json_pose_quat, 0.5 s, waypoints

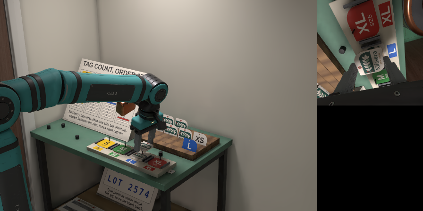R 557 83 63, 0 23 -97, -100 -10 -2, 55. Camera -355 -1072 786, 60 71 -37, 76 -65 -2
{"arm": {"position": [0.557, 0.083, 0.063], "rotation": [0.084, -0.737, 0.666, 0.079], "gripper": 0.055}}

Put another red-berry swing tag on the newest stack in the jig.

{"arm": {"position": [0.544, 0.096, 0.052], "rotation": [0.092, -0.761, 0.636, 0.094], "gripper": 0.052}}
